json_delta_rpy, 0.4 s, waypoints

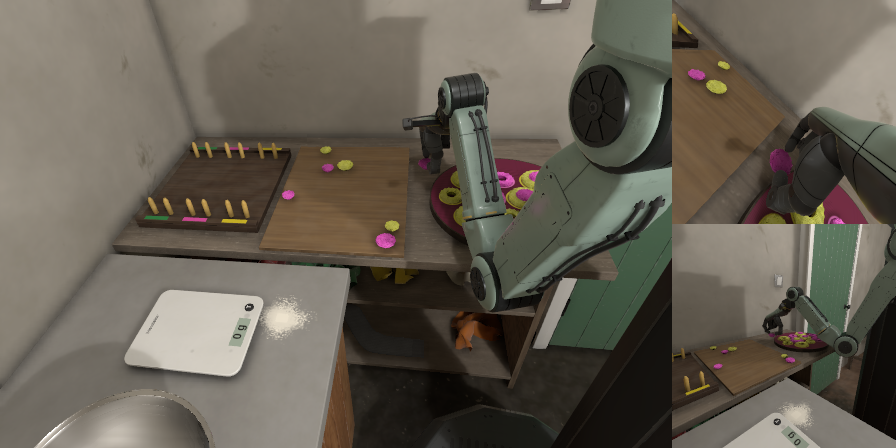R 291 -489 68, 1 0 -100, 27 -96 1, 22, tips 23 28 129, 23 83 131, 8 54 76, -13 52 67. Base. Camera 251 389 642, 24 -72 -66, -97 -25 -8

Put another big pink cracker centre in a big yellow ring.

{"arm": {"position": {"x": -85.3, "y": -9.6, "z": -13.1}, "rotation": {"roll": 0.3, "pitch": 0.5, "yaw": -1.4}, "grip": 0.05, "thumb": {"thumb_x": 0.2, "thumb_y": 5.2, "thumb_z": -1.8}, "index": {"index_x": 1.0, "index_y": -6.9, "index_z": -2.3}, "middle": {"middle_x": 0.0, "middle_y": 0.0, "middle_z": -0.1}, "ring": {"ring_x": 0.0, "ring_y": 0.1, "ring_z": 0.0}}, "base": {"forward": 0.0, "left": 0.1, "turn_left": 0.0}}
